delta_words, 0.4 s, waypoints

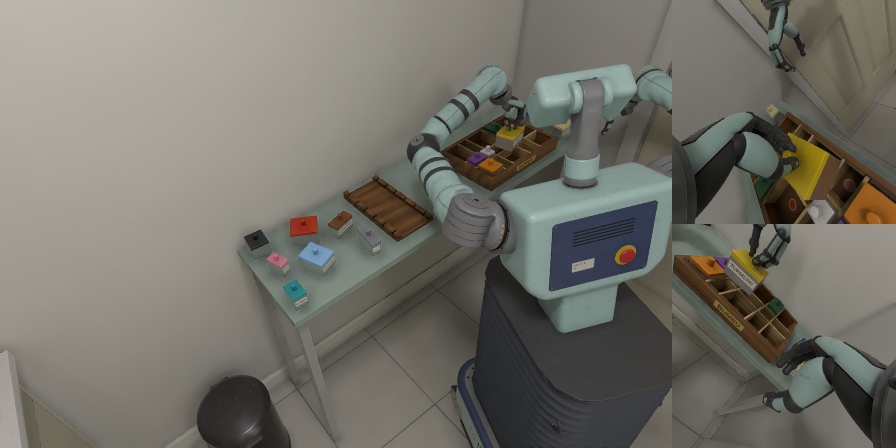R 689 835 1213, 0 100 0, -56 0 83, 35, tips 12 16 104, 20 64 105, 6 63 105. L 445 815 1245, -3 100 -1, -90 -3 -44, 6, tips 13 -31 103, 20 -47 105, 6 -51 105. Base. Camera 978, -9 68 73, 99 13 0

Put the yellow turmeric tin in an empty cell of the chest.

R right 0 open 1t500500500i500501500m500500500 L right 24 down 23 away 13 cw 10 tipright 1 close 6t500489496i499504499m500508497 B500500500
